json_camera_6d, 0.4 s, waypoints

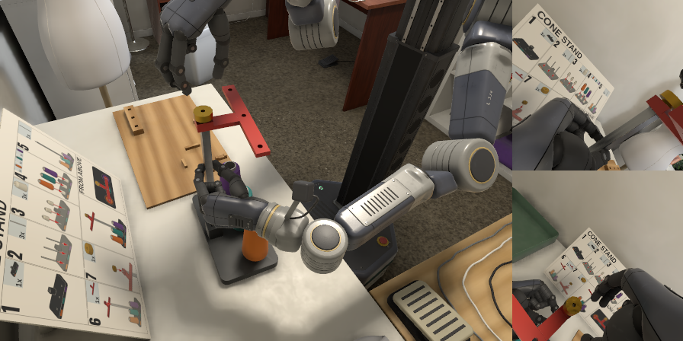R -83 -140 508, -4 69 72, -78 43 -45, 44, tips 15 17 124, 24 76 126, 6 77 125, -10 41 64, -22 40 58. L -83 -4 600, -39 -67 63, 92 -26 29, 1, tips 16 -36 124, 16 -58 125, 7 -45 63, -10 -43 56, -22 -42 51. Base. Camera 663, 3 -69 -72
{"right": {"position": [-0.083, -0.140, 0.508], "rotation": [0.623, 0.580, -0.524, -0.781, 0.431, -0.452], "gripper": 0.044, "thumb": [0.015, 0.017, 0.124], "index": [0.024, 0.076, 0.126], "middle": [0.006, 0.077, 0.125], "ring": [-0.010, 0.041, 0.064], "little": [-0.022, 0.040, 0.058]}, "left": {"position": [-0.083, -0.004, 0.600], "rotation": [0.025, -0.691, -0.723, 0.921, -0.265, 0.285], "gripper": 0.001, "thumb": [0.016, -0.036, 0.124], "index": [0.016, -0.058, 0.125], "middle": [0.007, -0.045, 0.063], "ring": [-0.010, -0.043, 0.056], "little": [-0.022, -0.042, 0.051]}, "base": [0.000, 0.000, 0.000]}

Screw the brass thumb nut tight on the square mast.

{"right": {"position": [-0.091, -0.200, 0.559], "rotation": [0.818, 0.433, -0.378, -0.574, 0.580, -0.578], "gripper": 0.044, "thumb": [0.014, 0.017, 0.124], "index": [0.024, 0.077, 0.125], "middle": [0.006, 0.077, 0.125], "ring": [-0.010, 0.040, 0.066], "little": [-0.022, 0.040, 0.059]}, "left": {"position": [-0.083, -0.001, 0.602], "rotation": [0.021, -0.693, -0.720, 0.921, -0.268, 0.284], "gripper": 0.000, "thumb": [0.014, -0.066, 0.110], "index": [0.021, -0.030, 0.111], "middle": [0.007, -0.045, 0.063], "ring": [-0.010, -0.042, 0.056], "little": [-0.021, -0.042, 0.051]}, "base": [0.000, 0.000, 0.000]}
